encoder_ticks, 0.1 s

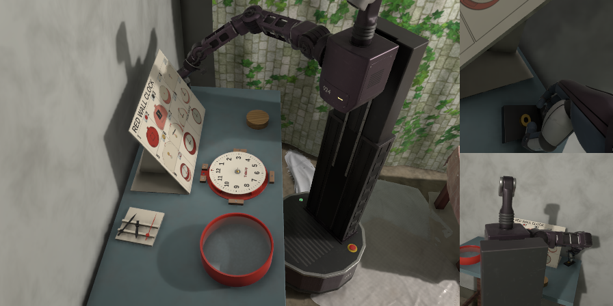R joints -9 86 -24 68 -67 22 160, 380 -605 35, 0 0 -100, 96 -27 0, 16, tips 14 20 91, 14 60 92, 5 37 62, -8 34 56, -18 33 50. Torso joints 770. Base. Camera 1041 651 1092, -42 -56 -72, -81 59 1
1947,3025,1776,2819,1286,2296,3870,16,14,20,91,14,60,92,5,37,62,-8,34,56,-18,33,50,770,0,0,2048

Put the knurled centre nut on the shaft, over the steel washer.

1967,2997,1772,2802,1261,2302,3866,17,14,19,91,14,60,92,5,37,62,-8,34,55,-17,33,50,770,0,0,2048
